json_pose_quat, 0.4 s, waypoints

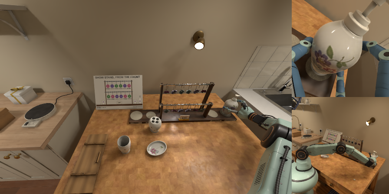R 660 -506 99, 95 8 -30, 10 -99 5, 89, tips 0 -66 146, 43 26 147, -36 21 146. Base. Camera 55 207 684, 79 -3 -61, -4 -100 0
{"arm": {"position": [0.660, -0.506, 0.099], "rotation": [0.011, -0.806, -0.054, -0.590], "gripper": 0.089, "thumb": [0.000, -0.066, 0.146], "index": [0.043, 0.026, 0.147], "middle": [-0.036, 0.021, 0.146]}, "base": [0.000, 0.000, 0.000]}

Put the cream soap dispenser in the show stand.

{"arm": {"position": [0.660, -0.505, 0.099], "gripper": 0.120, "thumb": [0.000, -0.069, 0.147], "index": [0.057, 0.033, 0.147], "middle": [-0.057, 0.032, 0.147]}}
